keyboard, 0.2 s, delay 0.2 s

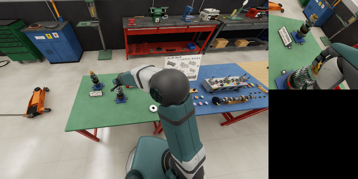R -142 603 484, 0 100 1, -55 -1 84, 36, tips 15 13 124, 15 82 125, 7 44 74. Base. Camera 842, 0 79 62, 100 0 0

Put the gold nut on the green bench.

> d7 r1 w18 e1 x1
